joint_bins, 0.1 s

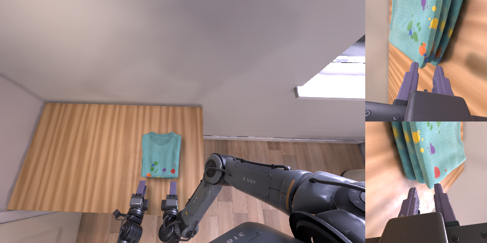R joints 33 -11 -142 70 43 -111 25, 226 18 87, 73 -37 -58, 51 -26 82, 27. L joints 27 43 -121 96 58 -24 -41, 294 152 87, 73 -37 -57, -51 26 -82, 26. Torso joints 650. Base. Camera 211 -24 957, 33 -16 -93, -43 -90 0

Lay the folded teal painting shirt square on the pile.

128 128 128 128 128 128 128 181 129 129 128 130 126 126 128 179 128 128 128 128
